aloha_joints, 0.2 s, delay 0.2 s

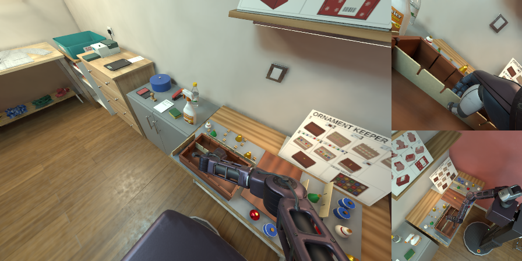R joints 60 -13 -117 72 17 -78 115, 440 182 60, 18 2 -98, 98 -1 18, 16, tips 13 25 104, 20 54 105, 5 53 105, -8 34 55, -18 33 49. Torso joints 828. Base. Head 41 50. Camera 109 50 704, 48 41 -77, 65 -76 0
[1.041, -0.230, -2.033, 1.254, 0.298, -1.361, 2.005, 0.20, 0.013, 0.025, 0.104, 0.020, 0.054, 0.105, 0.005, 0.053, 0.105, -0.008, 0.034, 0.055, -0.018, 0.033, 0.049, 0.828, 0.000, 0.000, 0.000, 0.710, 0.881]

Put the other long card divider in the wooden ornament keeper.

[1.057, -0.207, -1.978, 1.315, 0.295, -1.408, 1.965, 0.25, 0.012, 0.023, 0.104, 0.020, 0.056, 0.105, 0.005, 0.055, 0.105, -0.008, 0.034, 0.055, -0.018, 0.033, 0.049, 0.827, 0.000, 0.000, 0.000, 0.710, 0.881]
